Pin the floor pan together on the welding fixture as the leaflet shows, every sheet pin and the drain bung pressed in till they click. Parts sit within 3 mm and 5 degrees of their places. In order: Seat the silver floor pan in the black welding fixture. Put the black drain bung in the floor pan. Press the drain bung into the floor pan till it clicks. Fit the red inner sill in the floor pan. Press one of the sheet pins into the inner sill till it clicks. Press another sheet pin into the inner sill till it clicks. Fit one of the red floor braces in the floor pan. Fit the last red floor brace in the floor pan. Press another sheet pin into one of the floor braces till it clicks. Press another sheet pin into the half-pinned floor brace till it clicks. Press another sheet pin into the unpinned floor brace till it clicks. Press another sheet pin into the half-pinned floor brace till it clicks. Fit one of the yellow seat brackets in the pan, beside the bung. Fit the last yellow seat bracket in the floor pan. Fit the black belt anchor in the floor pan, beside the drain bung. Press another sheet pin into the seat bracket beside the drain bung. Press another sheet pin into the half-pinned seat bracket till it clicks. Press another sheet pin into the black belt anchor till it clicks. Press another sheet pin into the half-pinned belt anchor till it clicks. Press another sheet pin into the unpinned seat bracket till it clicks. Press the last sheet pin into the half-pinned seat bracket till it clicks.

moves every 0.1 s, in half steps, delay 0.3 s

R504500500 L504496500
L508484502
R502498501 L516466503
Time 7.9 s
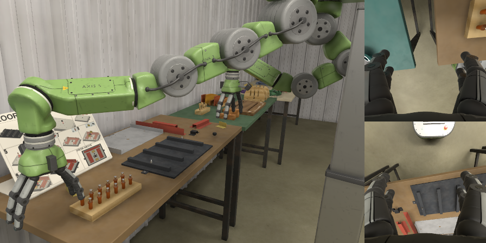C515 R554568549500600500439500420126t518426647i518574647m482574647r482426647e622533526 L423589394500600500560500580126t518574647i518426647m482426647r482574647e495514419

L541472506500498500500
L573494509500496500500
L594512511500496500500
L601518511501496498500
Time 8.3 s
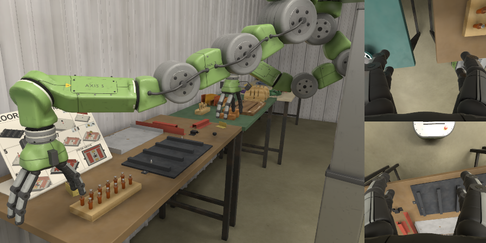C515 R554568549500600500439500420126t518426647i518574647m482574647r482426647e622533526 L425584394500600500560500580126t518574647i518426647m482426647r482574647e497518420

L599522510501494498500
L596522511501494498500
L585520511
L567516507500496496500
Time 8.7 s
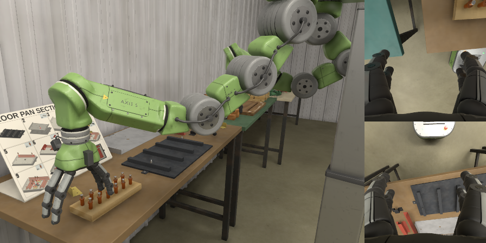C515 R554568549500600500439500420126t518426647i518574647m482574647r482426647e622533526 L444587396499600500557501582126t518574647i518426647m482426647r482574647e513539424

L544510505
L519504502
hold
hold
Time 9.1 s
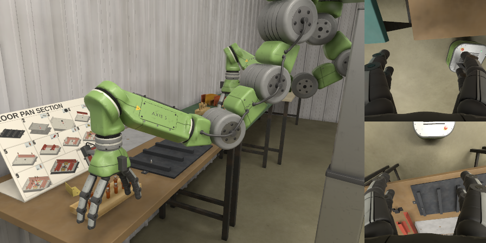C515 R554568549500600500439500420126t518426647i518574647m482574647r482426647e622533526 L460591398499600499554501584126t518574647i518426647m482426647r482574647e527549428

L504498500
hold
hold
B505499500
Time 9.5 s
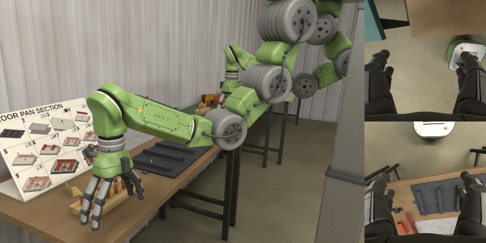C515 R554568549500600500439500420126t518426647i518574647m482574647r482426647e622533526 L461591398500600500554500584126t518574647i518426647m482426647r482574647e529550428

B512497500
B520495499
B528493499
B535491499
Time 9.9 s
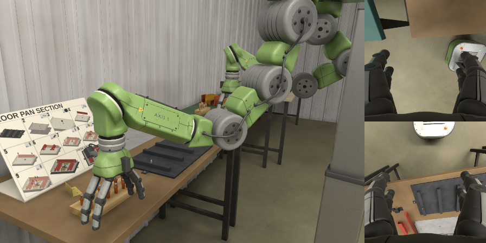C515 R553567549500600500439500420126t518426647i518574647m482574647r482426647e622533527 L460591399500600500554500584126t518574647i518426647m482426647r482574647e528550428

B541489499
B546488498
B551487498
B555486498
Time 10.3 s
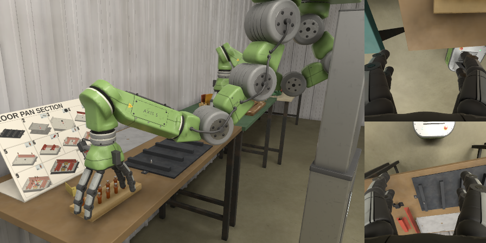C515 R545568560500600500439500421126t518426647i518574647m482574647r482426647e614533536 L452591410500600500554500584126t518574647i518426647m482426647r482574647e521550438

R502500501 B557485498
B558485498
B558485498
B557485498
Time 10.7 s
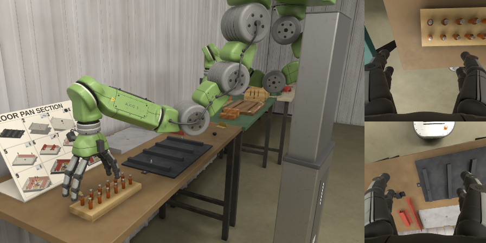C515 R531568579500600500439500421126t518426647i518574647m482574647r482426647e601533553 L437591429500600500555500584126t518574647i518426647m482426647r482574647e507550456

B555486498
B552487499
B548488499
B543489498
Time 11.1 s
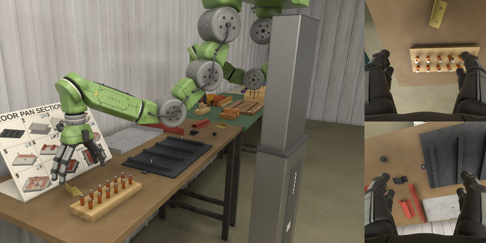C515 R515568600500600500438500421126t518426647i518574647m482574647r482426647e585533574 L420591451501600500555500583126t518574647i518426647m482426647r482574647e490550477

B537490498
B530492499
B522494500
B514496500
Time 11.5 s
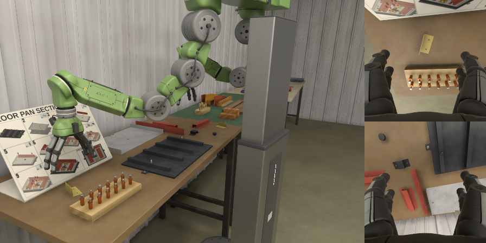C515 R502568617500600500438500422126t518426647i518574647m482574647r482426647e572533591 L407591468501600500556500583126t518574647i518426647m482426647r482574647e477550494

B507498500
hold
hold
hold
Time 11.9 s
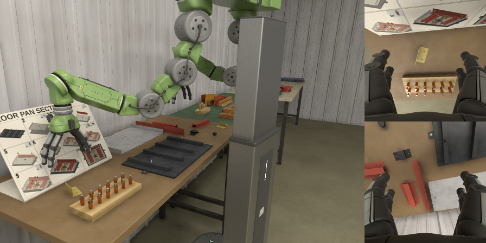C515 R497568624500600500438500422126t518426647i518574647m482574647r482426647e566533599 L401591475501600499556500583126t518574647i518426647m482426647r482574647e470550503

hold
hold
R496504505t500504500i500496500m500496500r500504500 L508500512500518500500t500496500i500505500m500505500r500495500
R494506504500498500500t500510500i500490500m500490500r500510500 L514504522501538498500t500490500i500510500m500510500r500490500
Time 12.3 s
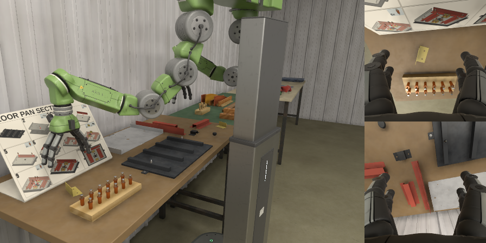C515 R498568623500600500438500422126t518426647i518574647m482574647r482426647e565533600 L402591475500600500556500583126t518574647i518426647m482426647r482574647e470550503

R491510505503498499500t500512500i500489500m500489500r500511500 L521506532501554498500t500488500i500512500m500512500r500488500
R487512505503498499500t500510500i500489500m500489500r500511500 L524508538503564499500t500490500i500511500m500511500r500489500
R483516508503498499500t500507500i500489500m500489500r500511500 L525510540503568499500t500493500i500511500m500511500r500489500
R479518512503496499500t500505500i500489500m500489500r500511500 L525512542501570498500t500495500i500511500m500511500r500489500
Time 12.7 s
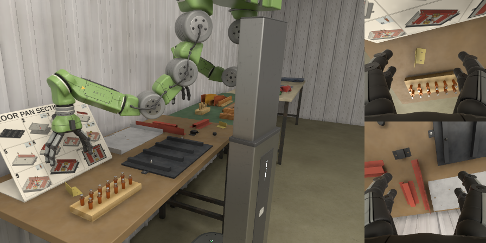C515 R495569625501600500438501421113t518435647i518564647m482564647r482436647e563534600 L403592479501600500574499567113t518565647i518436647m482436647r482564647e472552505

R474520512503496499500t500505500i500489500m500489500r500511500e477506507 L525512545501570498500t500495500i500511500m500511500r500489500
R473522512504496500500t500506500i500489500m500489500r500511500e477500507 L526514548501570498500t500494500i500511500m500511500r500489500e515510511
R475522511504496500500t500507500i500489500m500489500r500511500e478502505 L527512546500568500500t500493500i500511500m500511500r500489500e530518521
R475522511504496500500t500508500i500489500m500489500r500511500e489502504 L529512547500568500500t500492500i500511500m500511500r500489500e530520521
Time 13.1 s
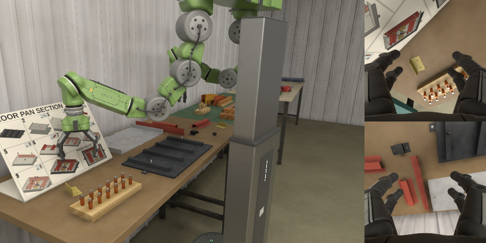C515 R491573626502600502440503420094t518443647i518553647m482553647r482447647e560536601 L408595487502600500596498527094t518557647i518447647m482447647r482553647e476554509

R475522511504496500500t500509500i500489500m500489500r500511500e472510507 L528512548501568498500t500491500i500512500m500512500r500488500e515510511
R474520512503496499500t500509500i500488500m500488500r500512500 L528510548501570498500t500491500i500512500m500512500r500488500
R474522512503496499500t500509500i500488500m500488500r500512500 L529510551500570500500t500491500i500512500m500512500r500488500
R474524512505496498500t500509500i500487500m500487500r500513500 L528510553498568499500t500490500i500512500m500512500r500488500
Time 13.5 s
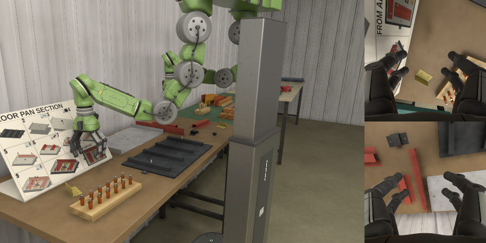C515 R485578629503600505443506418073t518452647i518540647m482540647r482460647e555536603 L413598498502600499597498475072t518548647i518460647m482460647r482540647e483559514

R473522512t500512499i500487499m500487499r500513499 L527512556499568497500t500488500i500513500m500513500r500487500
R473520512504496500500t500512500i500492500m500492500r500508500 L528514564501570498500t500488500i500507500m500507500r500493500
R474522512504496500500t500512500i500494500m500494500r500506500 L530516573501570498500t500487500i500506500m500506500r500494500
R475522511503496499500t500512500i500496500m500496500r500504500 L534516584499566497500t500487500i500504500m500504500r500496500
